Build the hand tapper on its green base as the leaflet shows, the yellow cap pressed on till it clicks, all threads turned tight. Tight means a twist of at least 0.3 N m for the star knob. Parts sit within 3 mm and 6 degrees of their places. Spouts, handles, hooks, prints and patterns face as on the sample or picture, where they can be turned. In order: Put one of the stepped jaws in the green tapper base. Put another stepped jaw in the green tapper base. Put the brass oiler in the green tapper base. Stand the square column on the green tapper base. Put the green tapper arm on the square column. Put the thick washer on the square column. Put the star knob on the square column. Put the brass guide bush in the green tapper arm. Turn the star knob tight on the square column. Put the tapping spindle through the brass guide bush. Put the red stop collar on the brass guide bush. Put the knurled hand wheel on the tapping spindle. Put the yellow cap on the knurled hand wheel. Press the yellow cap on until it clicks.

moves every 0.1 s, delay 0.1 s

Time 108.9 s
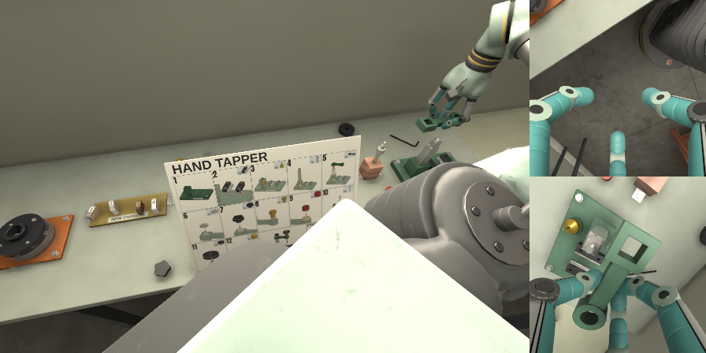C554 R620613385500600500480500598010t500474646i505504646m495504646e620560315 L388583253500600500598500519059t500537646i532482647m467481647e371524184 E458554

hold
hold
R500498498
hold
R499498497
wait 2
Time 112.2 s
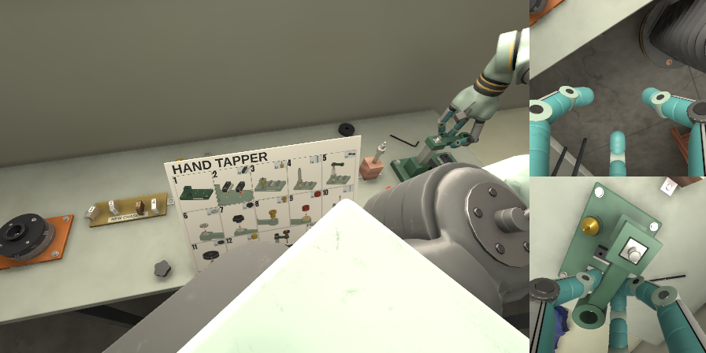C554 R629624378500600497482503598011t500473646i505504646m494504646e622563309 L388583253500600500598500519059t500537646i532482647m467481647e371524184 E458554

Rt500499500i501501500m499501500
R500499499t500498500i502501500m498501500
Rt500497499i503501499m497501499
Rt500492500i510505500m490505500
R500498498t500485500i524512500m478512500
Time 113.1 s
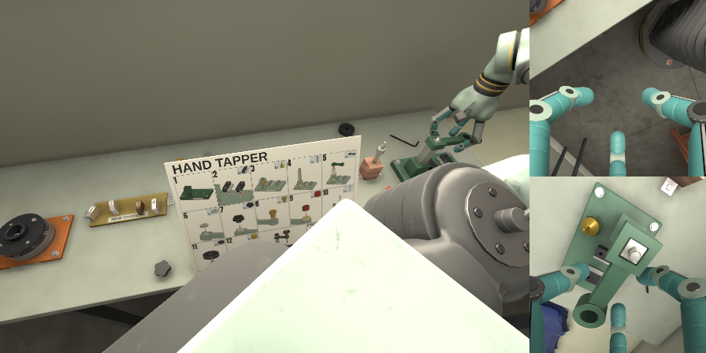C554 R630624378500600497482503598056t500459647i529517646m472517646e622563309 L389583253500600500598500519059t500537646i532482647m467481647e371524185 E458554

Rt500506500
hold
hold
hold
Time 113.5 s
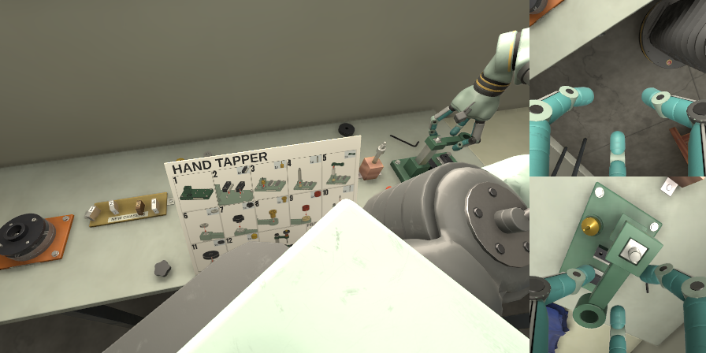C554 R630624378500600497482503598053t500465647i530517646m470517647e622563309 L389583253500600500598500519059t500537646i532482647m467481647e371524185 E458554

R500486499
R500475499e501491501
R500470499e501489502
R499475498e500493502
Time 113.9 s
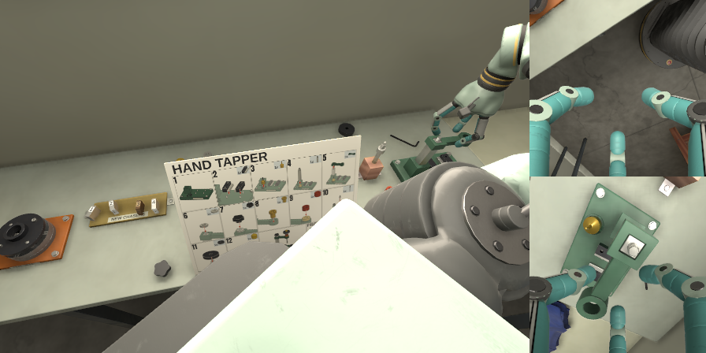C554 R630618378500600497482503598053t500465647i530517646m470517647e622560309 L389583253500600500598500519059t500537646i532482647m467481647e371524184 E458554

R499484498e500494501
hold
hold
hold
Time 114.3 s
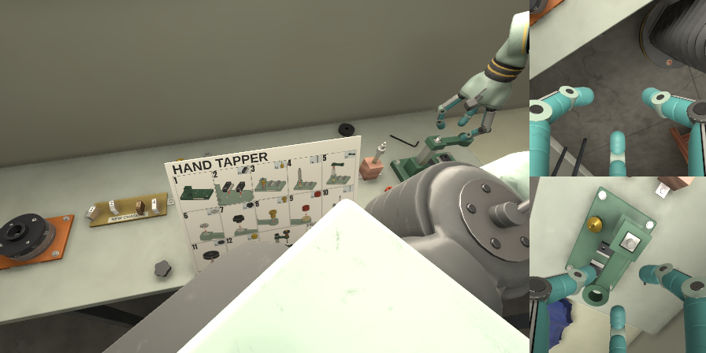C554 R629614378500600497482503598053t500465647i530517646m470517647e622559309 L389583253500600500598500519059t500537646i532482647m467481647e371524185 E458554

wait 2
Rt500498501i502502501m498501501
Rt500486504i512507504m488507504
Rt500472504i526516504m473516504
Rt500459500i534520501m465520500
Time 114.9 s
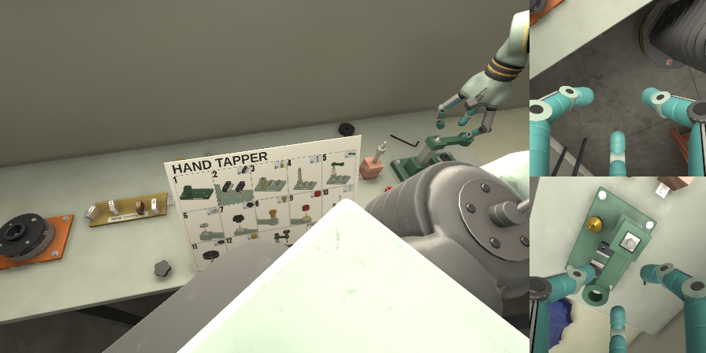C554 R629614378500600497482503598068t500457649i536521649m464521649e622559309 L389583253500600500598500519059t500537646i532482647m467481647e371524185 E458554

Rt500469497i530517497m470517496
Rt500479496
Rt500490497m492505497
Rt500495498
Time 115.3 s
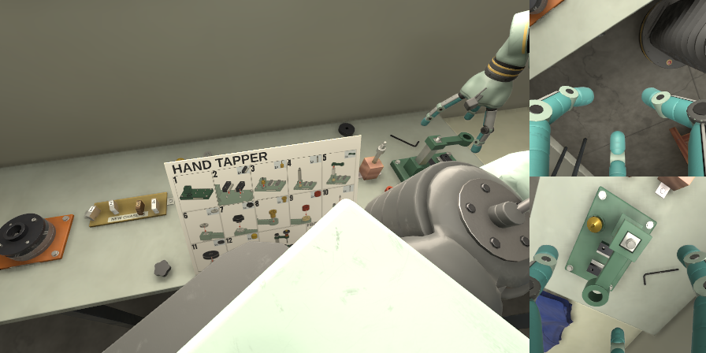C554 R629614378500600497482503598142t500420648i569540648m431540647e622559309 L389583253500600500598500519059t500537646i532482647m467481647e371524185 E458554

Rt500499499i501501499
R494498499500496500500t500510500i493496499m507496500
R483498500500490501500t500514500i490494499m510494500
R466498502500484501500t500512500i491495500m510494500
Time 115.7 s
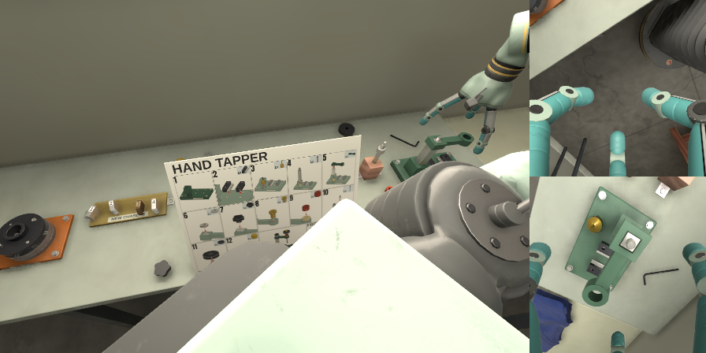C554 R629614378500600497480503598138t500422647i566538647m433539647e622559309 L389583253500600500598500519059t500537646i532482647m467481647e371524185 E458554

R448498504501481501500t500508500i490495500m509495500
R436498505501480501500t500506500i490494500m509494500
R430499505501480501500t500505500i490494500m509494500e493503515
R429500505500480501500t500505500i490494500m509495500e490504520
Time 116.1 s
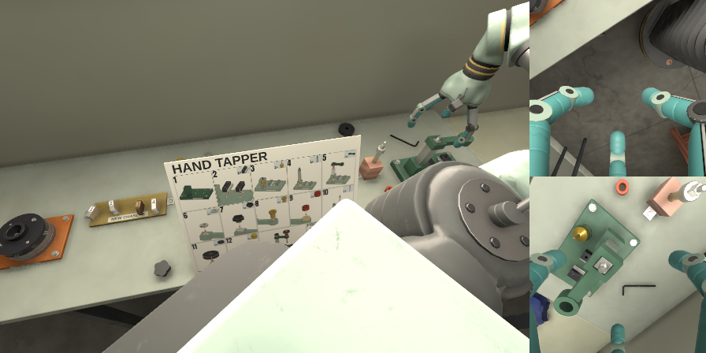C554 R612614380500600498460502592111t500435647i554531647m445531647e621559312 L388583253500600500598500519059t500537646i532482647m467481647e371524185 E458554

R428502505500480501500t500507500i490494500m510495500
R429504505500480501500t500508500i490494500m510495500
R429506505501480501500t500508500i490494499m510494500
R430508504501480501500t500508500i490494494m510494496
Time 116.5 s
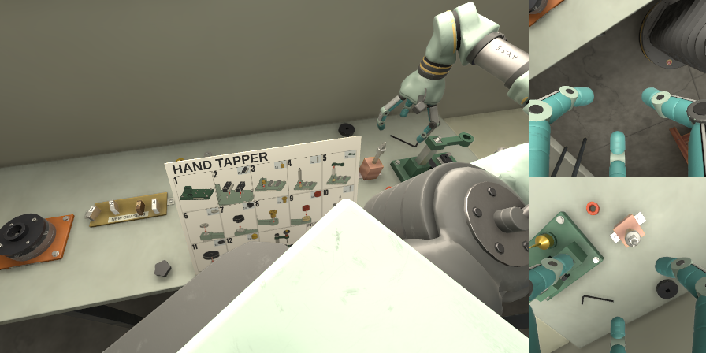C554 R588616382500600498440502580088t500443647i543524647m457525647e617559320 L389583253500600500598500519059t500537646i532482647m467481647e371524185 E458554

R430511505501480501500t500508500i490494490m510494491
R430513505500480501500t500508499i489494487m511494487
R430515505500480501500t500511495i490495491m510494489
R431516505500480501500t500512492i496498495m503498494
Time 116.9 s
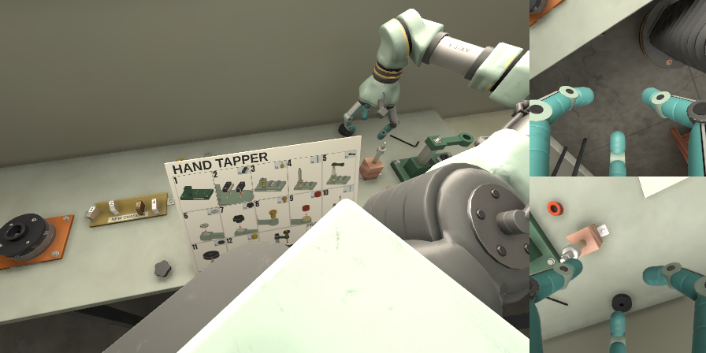C554 R564620384500600498423501564061t500453646i529517635m470517637e608555333 L389583253500600500598500519059t500537646i532482647m467481647e371524185 E458554

R432516504501480501500t500512490i497498499m503498498
R432516504501480501500t500513490m503499499
R431516504501480501500t500509497i495497498m505497498
R431517505501480501500t500497502i499500500m502499500
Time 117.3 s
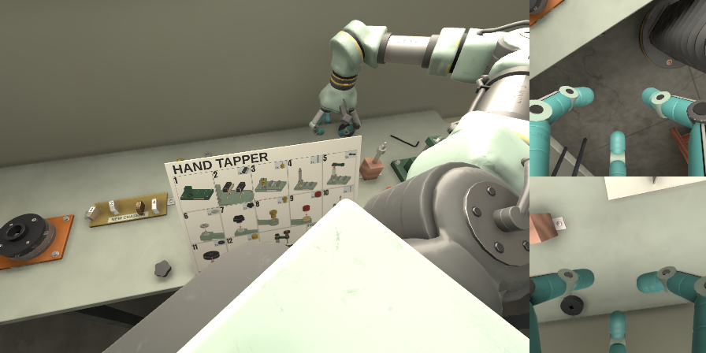C554 R542626386500600499410501544043t500469635i525514633m475515633e594549347 L389583253500600500598500519059t500537646i532482647m467481647e372524184 E458554

R431517505501481501500t500497499
R431517505501480501500t500500497
R431517504500480501500t500504496i501500500
R431517504500480501500t500504498
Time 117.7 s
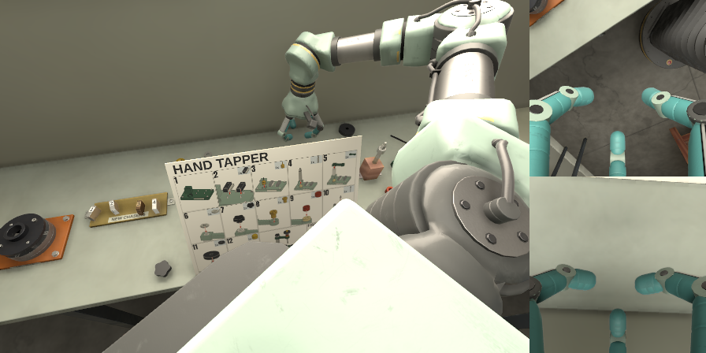C554 R519632388500600499402500522042t500469634i524514633m476514633e574548359 L389583253500600500598500519059t500537646i532482647m467481647e372524184 E458554

R431516505501480501500i494496497m506496497
R431516505501480501500i501500500m499500500
R432516505501480501500i501501500m499501500
R432517505501480500500i503502501m497502501
